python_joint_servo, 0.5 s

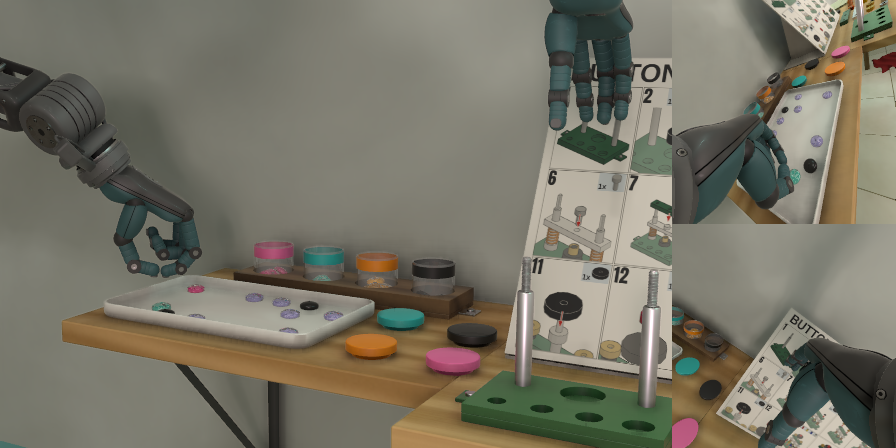R joints 13 131 -52 144 22 -17 93, 330 -415 250, 0 0 -100, 100 0 0, 96, tips 15 -12 123, 21 106 124, 4 106 125, -13 107 122. L joints 41 50 -98 127 6 -51 56, 291 61 42, 0 0 -100, -71 71 0, 0, tips 18 -37 106, 19 -52 108, 7 -43 74, -10 -40 66. Torso joints 519. Camera -616 -686 312, 86 48 -17, 49 -87 0
right.servo_j([0.232, 2.292, -0.902, 2.507, 0.380, -0.302, 1.631])
right.gripper.move(0.096)
right.move_thumb(0.015, -0.012, 0.123)
right.move_index(0.021, 0.106, 0.124)
right.move_middle(0.004, 0.106, 0.125)
right.move_ring(-0.013, 0.107, 0.122)
left.servo_j([0.724, 0.881, -1.712, 2.223, 0.099, -0.888, 0.974])
left.gripper.move(0.000)
left.move_thumb(0.018, -0.037, 0.106)
left.move_index(0.019, -0.052, 0.108)
left.move_middle(0.007, -0.043, 0.074)
left.move_ring(-0.010, -0.040, 0.066)
torso.move(0.519)

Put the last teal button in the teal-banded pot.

left.servo_j([0.720, 0.887, -1.726, 2.181, 0.093, -0.823, 0.942])
left.gripper.move(0.019)
left.move_thumb(0.017, -0.023, 0.107)
left.move_index(0.016, -0.071, 0.108)
